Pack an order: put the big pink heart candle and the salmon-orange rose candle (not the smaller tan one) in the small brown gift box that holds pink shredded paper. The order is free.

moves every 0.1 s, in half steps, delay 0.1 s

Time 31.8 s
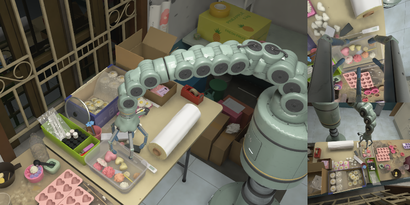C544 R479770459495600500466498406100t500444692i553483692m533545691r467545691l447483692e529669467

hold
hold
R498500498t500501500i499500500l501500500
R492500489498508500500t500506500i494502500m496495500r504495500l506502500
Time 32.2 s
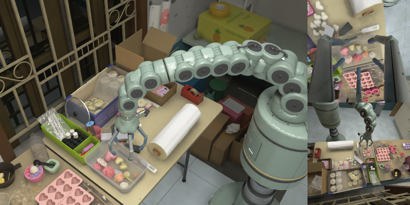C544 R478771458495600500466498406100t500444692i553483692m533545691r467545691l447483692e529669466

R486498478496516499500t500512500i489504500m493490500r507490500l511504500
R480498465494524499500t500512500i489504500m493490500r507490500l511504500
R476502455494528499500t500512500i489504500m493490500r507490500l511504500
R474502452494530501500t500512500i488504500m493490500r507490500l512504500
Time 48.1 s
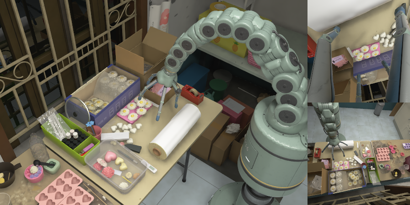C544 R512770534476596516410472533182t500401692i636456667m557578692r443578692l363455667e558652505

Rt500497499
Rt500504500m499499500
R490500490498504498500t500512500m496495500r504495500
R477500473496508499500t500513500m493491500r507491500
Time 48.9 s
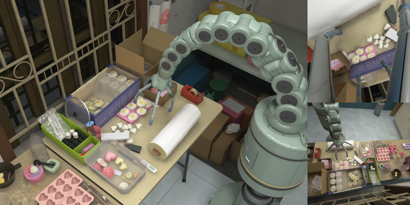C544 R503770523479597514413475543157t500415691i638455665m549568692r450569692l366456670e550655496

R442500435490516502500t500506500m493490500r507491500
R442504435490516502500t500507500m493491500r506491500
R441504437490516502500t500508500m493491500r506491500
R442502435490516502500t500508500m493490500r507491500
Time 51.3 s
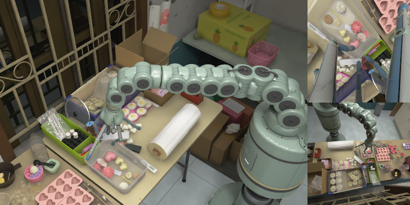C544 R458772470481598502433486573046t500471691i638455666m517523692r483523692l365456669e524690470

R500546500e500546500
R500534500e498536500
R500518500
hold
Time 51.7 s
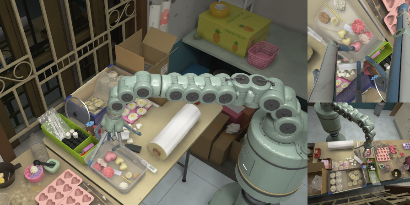C544 R458781470481598502433486573046t500471691i638455666m517523692r483523692l363456667e525697470

hold
hold
hold
R498522500500502498500
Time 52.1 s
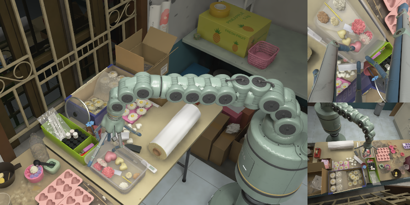C544 R458781470481598502433485573046t500471691i638455666m517523692r483523692l363456667e524697470

R494544501
R496562501
R498560498500500500500
R498550498e497536492
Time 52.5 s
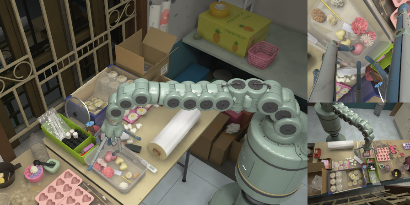C544 R458792470483598502434487574046t500471691i638455666m517523692r483523692l363456667e523708470

R498544498e494522491
R500534500502500500500e496518490
R500526500
R500518500
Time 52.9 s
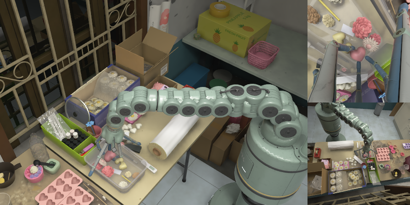C544 R457800470483598503434486574045t500471691i638455666m516523692r483523692l363456667e522714468

R502512502m501501500
hold
R498500500498502500500e499500496
R498500500
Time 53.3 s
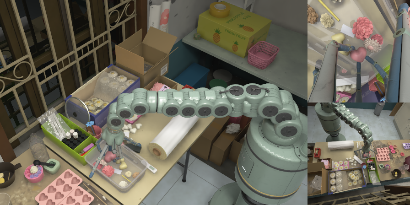C544 R458801470484599503434487574045t500471691i638455666m517523692r483524692l363456667e522714467

Rt500503500m498498500l498499498
R500502502500500500500t500505500m497496500
Rt500505500
Rt500502499m499499499r501498499l499500499
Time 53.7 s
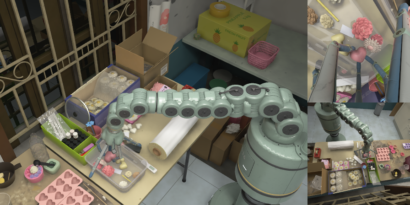C544 R458801470483599503434487574043t500473692i638455666m516521692r483524692l362455666e522714467

Rt500506498i498501502m497496498r504494498l502501501
Ri493502506m496495497l506502505
Rt500507498i491503508l507502506
R500498498i491503507r503496499l506502505
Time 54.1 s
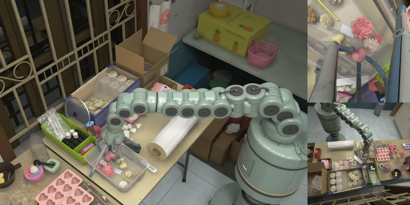C544 R458800470483599503434487574041t500473692i632457671m515521691r484523691l369457672e522714467

R500496498498500502500i491503507m497495499l505502504
R500488500495500505500i491503506l504501503
R498476502493500505500i491503507l503501502
R500466502493500505500i492503505
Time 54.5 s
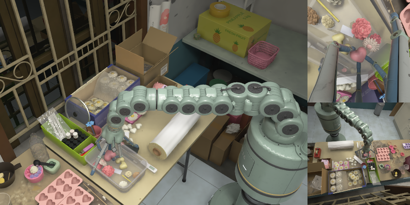C544 R458798470482598501434488574041t500474691i621461679m515521691r483523691l378460679e522708469

R500454500493500507500i493502504l497499498
R502442502i497501501
R500434502i498501501
R498440498
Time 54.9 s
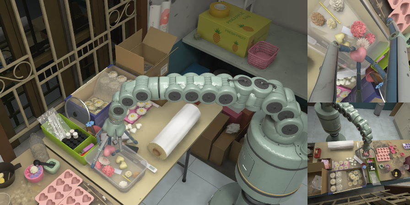C544 R458786470479598498435487575041t500474691i615463683m515521691r483523691l376460678e525695470

R500452500
R500472500
hold
hold
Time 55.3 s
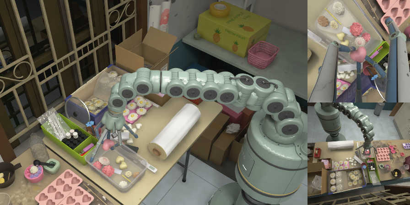C544 R458779470479598498435488575041t500474691i614463683m515521691r483523691l375459677e525691470

hold
R513492518502494500500t500508498m496493498r504495499
R530484535504486499500t500511497i496501503m494491497r506493498l502501502
R546474555504480499500t500512496i493502504m494490496r507492497l504501503
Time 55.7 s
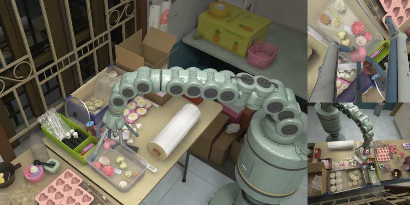C544 R460778474479598498431486571041t500474691i613463684m515521691r484523692l376460678e527686473

R558472565506476499500i492503504m494490496r507492497l504501503
R564470576508474499500i495502502m494490497r507492497l503501502
R566474580510472496500i496501502m494490497r507492497
R566482580510470496500
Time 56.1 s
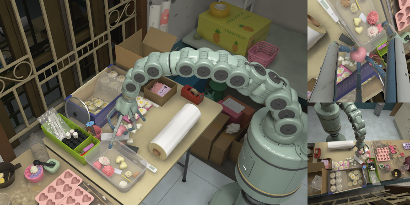C544 R473772490479598499419482556040t500474691i605466688m515521691r484522691l381461681e537672482

R569488582510470496500i497501501m494490496r507492497l503501502
R569490584510470496500m494490496r507492497l504501502
R569496582510470496500m494490496r507492497l504501502
R569498582510470498500m494490497r507492497l503501502
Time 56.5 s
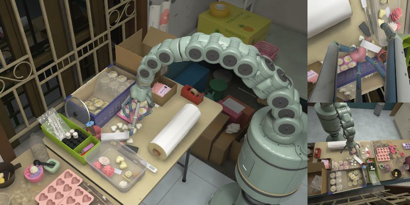C544 R488770508479598501408480535040t500474691i602467689m515521691r484522691l385463683e547664493

R569498584510470498500m494490497r507492497l505502503
R571500583510470496500m494490497r507492497
R567498584510470498500m494490496r507493497l502501501
R569502582510470496500m494490496r507493497l502501501
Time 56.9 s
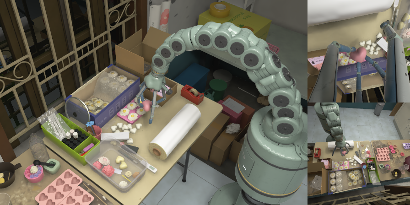C544 R503770526478598503403478511040t500474691i602467689m515521691r484522691l389464686e558661506

R571504581510470496500m494490496r508493497
R571502583508474499500m494490497r508493497l502501501
R571504583508476499500m494490497r508493497l502501501
R569508582508480499500m495490497r508493497l502501501
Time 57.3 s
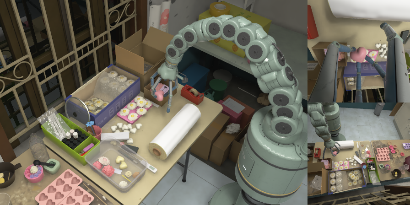C544 R518771545478597505403479489040t500474691i602467689m515521691r484522691l391465687e570661520

R566512580506482499500m494490496r508493497l502501501
R562516577504486499500m494489496r508493497
R554516568504490499500m494489496r508493497l502501500
R543512550504494497500m495490497r508493497
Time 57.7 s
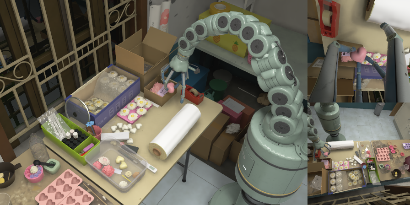C544 R531774561477597505405479478040t500474691i602467689m515521691r484522691l394465688e581665531

R530510533504496497500m495490497r508493497l502501501
R515508516m494490497r508493497l503501501
Rm494489496r508493497
Rm494489496r508493497
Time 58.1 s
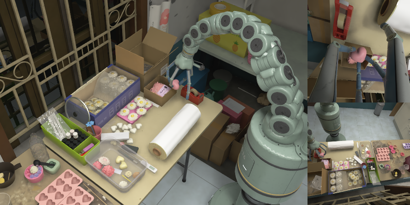C544 R536775566478597506405480476040t500474691i602467689m515521691r484522691l397467689e583666534

Rm494489496r508493497
R498500502m494489496r508493497
R491506516498500500500m494489496r508493497
R481514530496500501500m494489496r508493497
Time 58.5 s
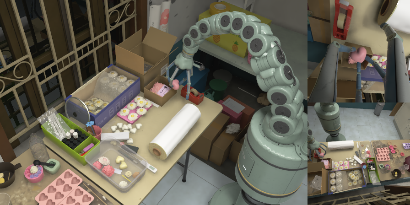C544 R535776567478597505405480476040t500474691i602467689m515521691r484522691l398467689e582667534

R472522547496502501500m494489496r508493497
R468526552494502499500m494489496r508493497
R471534543m494489496r508493497
R474538529m494489496r508493497
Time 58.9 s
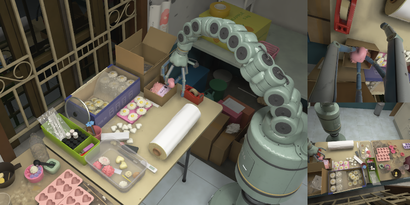C544 R529782576479598500405479478040t500474691i602467689m515521691r484522691l398467689e572680539

R482534515502500502500m494489496r508494497
R487530506m494489496r508494497
R490524504m494489496r508494497
R490520504m494489497r508494498
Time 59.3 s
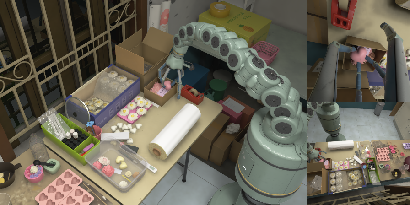C544 R526788578479598500405479477040t500474691i602467689m515521691r484522691l398467689e568687540

R491518506m494489497r508494498
R492518503m494489496r508494497
R492520501m494489496r508494497
R494520501m494489496r508494497
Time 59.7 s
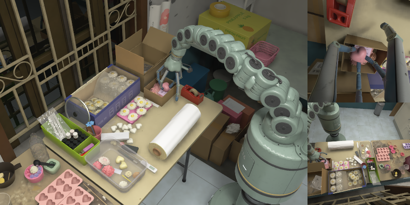C544 R524792579478598501405479477040t500474691i602467689m515521691r484522691l398467689e566691540

Rm494489496r508494497
Rt500509497m496492497r506495498
R500500500t500503499m499497499r502498499
Rt500499500m500501500r500501500
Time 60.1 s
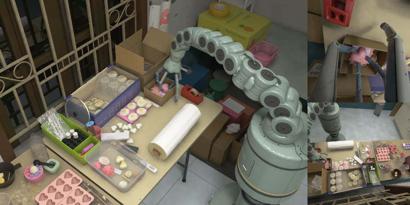C544 R523794579478598501405479477041t500474691i602467689m515521691r484522691l398467689e566692540

Rt500499500m501501500r499501500
Rt500498500m501501500r499502500
Rt500498500m501502500r498502500
Rt500496500i505499498m503504500r498503500l495499498
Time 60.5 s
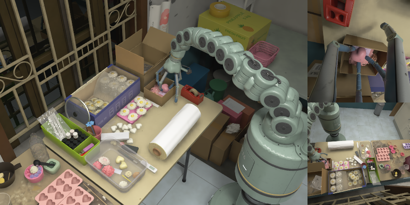C544 R523794579478598501405479477045t500471691i602467689m516523691r482524692l398467689e566693540

Ri518494490r499501500l482494490
Ri520494489l480494489
Ri519494488l481494488
Ri516495489l484495489
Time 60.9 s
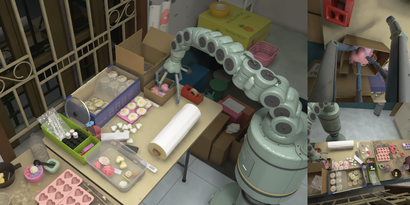C544 R523794579478598501405479477051t500468691i622460678m519526691r481526692l378460678e566692540

Ri514496489l486496489
Ri510497492l490497491
Ri506498495l494498495
hold
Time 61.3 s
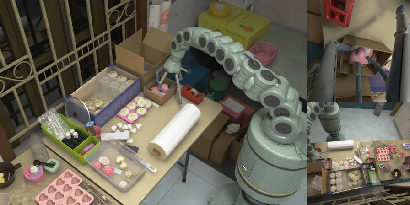C544 R523794579478598501405479477051t500468691i638455666m519526691r481526692l363455666e566692540

hold
hold
R502488500
R506474499
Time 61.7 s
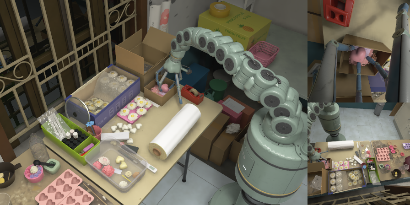C544 R523793579478598501405479477051t500468691i638455666m519526691r481526692l363455667e566692540

R511462496
R519454493
R526440483
R534436472t500497500m501502500r498502500
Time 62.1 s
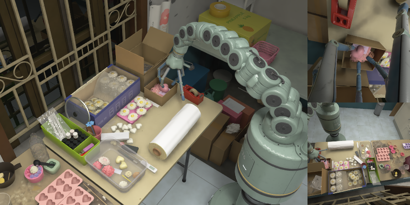C544 R527783577478597502405479478051t500468691i638455666m519526691r481526692l363455667e572681539

R537444457t500491500m505507500r495507500
R538458449t500489500m506509500r494509500
R533470456
R523480470
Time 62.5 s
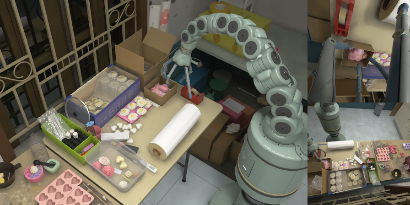C544 R535773567478597502405479477072t500458691i638455666m525534691r475534692l363455667e583667535

R512490488
R505500493
hold
hold
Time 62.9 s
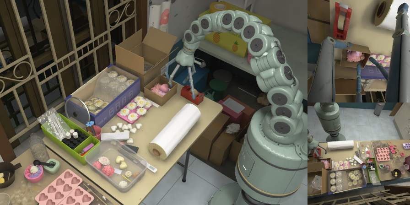C544 R536772566478598501405479477074t500457691i638455666m525535691r475535692l363455667e585665535

hold
hold
R500500500
hold
